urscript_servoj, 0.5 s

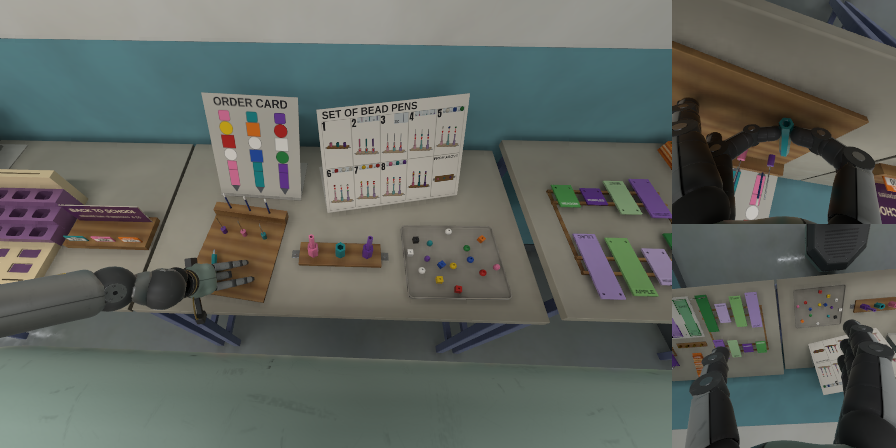R joints 2 141 -2 102 -77 50 16, 392 -501 536, 0 0 -100, 0 100 0, 126, tips 0 -75 145, 23 74 147, 0 74 147, -23 74 147. L joints 27 74 -81 118 -13 -44 18, 398 336 18, 45 1 -89, -18 98 -8, 9, tips 0 16 129, 23 -94 136, 0 -11 131, -23 -83 143. Torso joints 851. Base. Head 2 59. Camera 121 2 763, 52 2 -85, 4 -100 0
servoj([0.0359, 2.4630, -0.0306, 1.7822, -1.3407, 0.8711, 0.2875]) # right
rq_move(0) # right
set_thumb([0.000, -0.075, 0.145]) # right
set_index([0.023, 0.074, 0.147]) # right
set_middle([0.000, 0.074, 0.147]) # right
set_ring([-0.023, 0.074, 0.147]) # right
servoj([0.4720, 1.2869, -1.4058, 2.0584, -0.2246, -0.7688, 0.3056]) # left
rq_move(237) # left
set_thumb([0.000, 0.016, 0.129]) # left
set_index([0.023, -0.094, 0.136]) # left
set_middle([0.000, -0.011, 0.131]) # left
set_ring([-0.023, -0.083, 0.143]) # left
set_torso([0.851])
set_base([0.000, 0.000, 0.0000])
set_head([0.0351, 1.0233])

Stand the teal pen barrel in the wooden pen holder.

servoj([0.5823, 1.3250, -1.2408, 2.1817, -0.5914, -0.5382, 0.9425]) # left
rq_move(255) # left
set_thumb([0.000, 0.013, 0.128]) # left
set_index([0.023, -0.087, 0.140]) # left
set_middle([0.000, -0.006, 0.128]) # left
set_ring([-0.023, -0.087, 0.140]) # left
set_base([0.000, 0.000, -0.0003])
